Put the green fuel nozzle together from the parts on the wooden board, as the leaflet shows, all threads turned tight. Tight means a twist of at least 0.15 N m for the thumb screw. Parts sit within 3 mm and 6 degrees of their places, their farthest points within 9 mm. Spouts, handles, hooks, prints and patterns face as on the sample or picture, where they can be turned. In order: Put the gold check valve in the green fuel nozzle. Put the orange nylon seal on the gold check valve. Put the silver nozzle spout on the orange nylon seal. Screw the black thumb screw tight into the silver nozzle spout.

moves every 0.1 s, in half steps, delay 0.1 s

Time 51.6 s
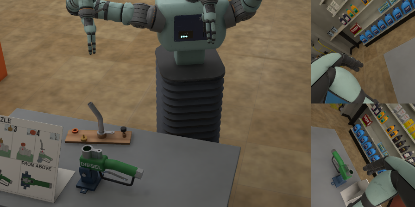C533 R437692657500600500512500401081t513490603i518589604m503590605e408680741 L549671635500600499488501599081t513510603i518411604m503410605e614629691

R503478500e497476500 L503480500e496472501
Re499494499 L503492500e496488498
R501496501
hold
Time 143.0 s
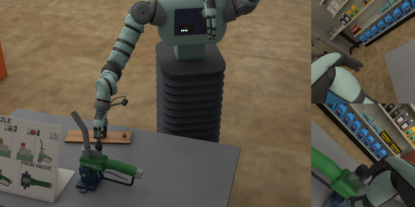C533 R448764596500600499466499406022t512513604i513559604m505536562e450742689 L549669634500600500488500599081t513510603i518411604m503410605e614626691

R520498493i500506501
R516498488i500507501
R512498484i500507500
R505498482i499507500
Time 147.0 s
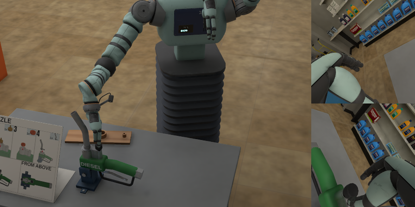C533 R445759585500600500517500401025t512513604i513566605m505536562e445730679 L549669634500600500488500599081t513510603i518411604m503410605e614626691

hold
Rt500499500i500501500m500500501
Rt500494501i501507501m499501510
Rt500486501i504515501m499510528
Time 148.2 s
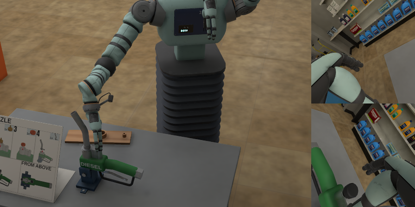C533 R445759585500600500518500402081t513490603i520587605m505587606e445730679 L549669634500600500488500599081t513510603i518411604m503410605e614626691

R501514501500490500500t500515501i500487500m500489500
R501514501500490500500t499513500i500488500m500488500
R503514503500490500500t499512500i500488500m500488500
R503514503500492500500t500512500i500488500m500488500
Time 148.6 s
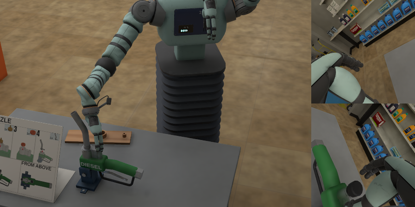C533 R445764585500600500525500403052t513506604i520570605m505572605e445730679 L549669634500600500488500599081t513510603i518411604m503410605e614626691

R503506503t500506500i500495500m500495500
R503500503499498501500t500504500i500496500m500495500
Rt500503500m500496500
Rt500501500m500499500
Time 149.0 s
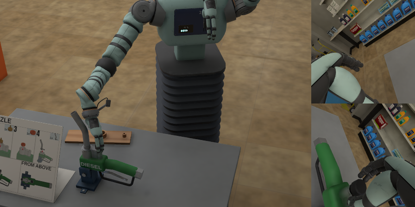C533 R445765585499600500528500404037t513514605i520563605m505564605e445730679 L549669634500600500488500599081t513510603i518411604m503410605e614626691

Rt500501500i500498500m500498500
Rt500504500i500495500m500495500
Rt500505500
Rt500505500i500495500m500495500
Rt500505500i500495500m500495500
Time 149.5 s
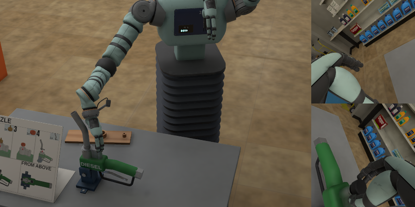C533 R445765585499600500527500404028t513518605i520559605m505559605e445730679 L549669634500600500488500599081t513510603i518411604m503410605e614626691

Rt500505500i500495500m500495500
Rt500500499i500495500m500495500
Rt500507499i500497499m500497499
Rt502518494i499492497m500493496
Rt503529490i498487495m500488494
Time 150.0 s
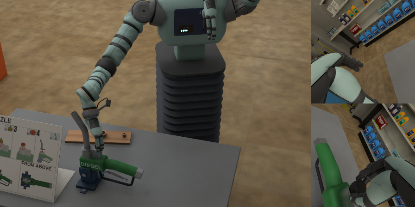C533 R445765585499600500527500404021t513521604i520554605m505555605e445730679 L549669634500600500488500599081t513510603i518411604m503410605e614626691

Rt503530488i498486495m500487494
R501494501
Ri498485495m499486494
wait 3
R503494503500504500500
R503494503500522500500
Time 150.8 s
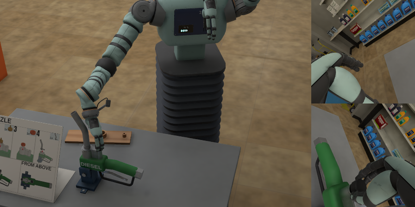C533 R445765585500600500527500404020t513522604i521554605m505555605e445730679 L549669634500600500488500599081t513510603i518411604m503410605e614626691

R501494501500542500500
R503494503500558500500
R503494503500568500500t506529489
R501494501499572501500
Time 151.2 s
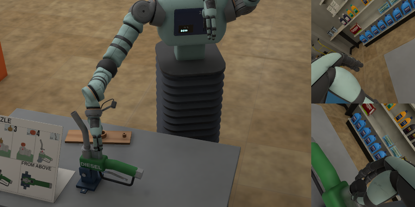C533 R445765586500600500493500400019t510522604i522553605m505555605e448734681 L549669634500600500488500599081t513510603i518411604m503410605e614626691

R500494503499572501500
R500494503500564500500t509529489i496487495
R500494503500554500500
R501494504499532501500
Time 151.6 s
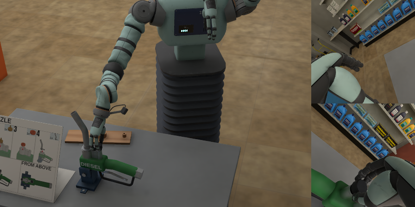C533 R445765585500600500450500413019t508522604i522553605m505555605e454736679 L549669634500600500488500599081t513510603i518411604m503410605e614626691

Rt511529488
R500494503500502500500
hold
Rt513529488
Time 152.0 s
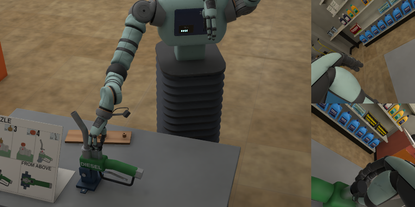C533 R445765585500600500439500421019t508523604i521553605m505556605e457736677 L549669634500600500488500599081t513510603i518411604m503410605e614625692

R500494503500504500500
R498494504500516500500
R501494504500524500500
R501494504500518500500t513529488i497485495
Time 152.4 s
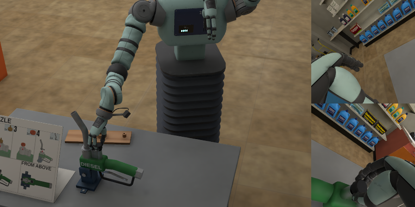C533 R445765585500600500433500426019t509522604i521553605m505556605e459736676 L549669634500600500488500599081t513510603i518411604m503410605e614626691

hold
hold
Rt511522492i497488495m500489495
Rt504508499i498496499m500496499
Rt500499500i500501500m500501500
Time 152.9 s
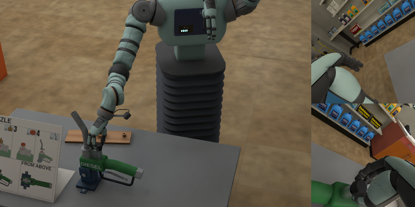C533 R445765585500600500430500429019t509523604i522553605m505556605e459736676 L549669634500600500488500599081t513510603i518411604m503410605e614625692

Rt500499500i500501500
Rt500499500i500502500m500502500
Rt500498500i499502500m500502500
Rt501495500i499506500m500505500
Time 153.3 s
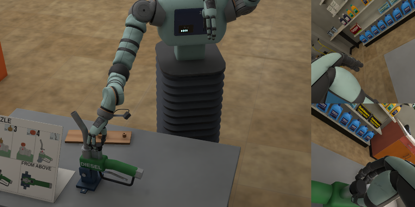C533 R445765586500600500429500429025t509520604i522557606m505558605e460736676 L549669634500600500488500599081t513510603i518411604m503410605e614626691

Rt502495500i499508500m500505500
Rt503497500i499505500m500503500
hold
Rt502500500
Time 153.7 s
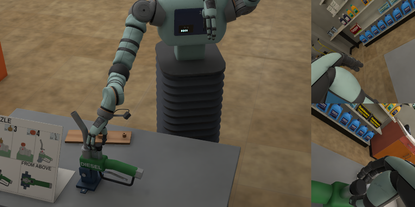C533 R445765585500600500429500429034t512516604i520563606m505563606e460736676 L549669634500600500488500599081t513510603i518411604m503410605e614626691

hold
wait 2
R501486501t501495500i500505500m500505500
R503474503t500494500i500506500m500506500
R512460508t500495500
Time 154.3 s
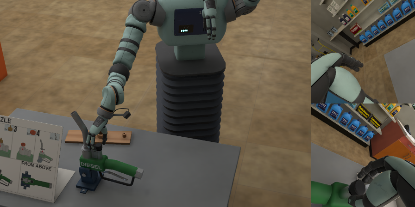C533 R445762585500600500429500429041t513513604i520567606m505566606e460736675 L549669634500600500488500599081t513510603i518411604m503410605e614626691

R525448515
R548450529
R569458540
R573462542
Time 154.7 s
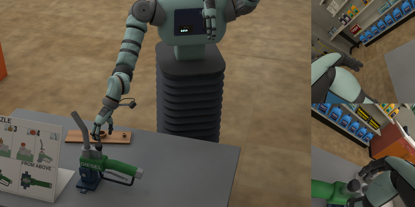C533 R454753591500600499429499429046t512510604i520569606m505569606e466739676 L549669634500600500488500599081t513510603i518411604m503410605e614626691

R569464537
R554474530
R537482520e526504498
R519490512
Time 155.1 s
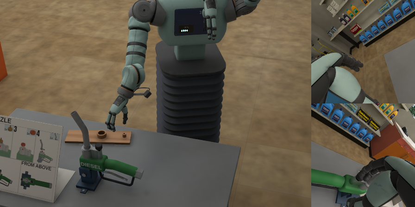C533 R466748597500600499429499429046t512510604i520569606m505569606e475742677 L549669634500600500488500599081t513510603i518411604m503410605e614626691

hold
R501496501
hold
hold
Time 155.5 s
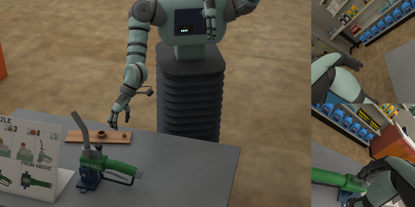C533 R466747597500600500429500430046t512510604i520569606m505569606e475742677 L549669634500600500488500599081t513510603i518411604m503410605e614626691

hold
hold
hold
hold
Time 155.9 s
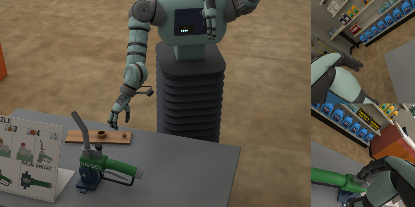C533 R466747597500600500429500430046t512510604i520569606m505569606e476742677 L549669634500600500488500599081t513510603i518411604m503410605e614626691

hold
hold
hold
hold
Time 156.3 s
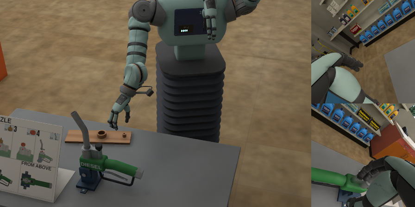C533 R466747597500600500429500429046t512510604i520569606m505569606e476742677 L549669634500600500488500599081t513510603i518411604m503410605e614626691

done
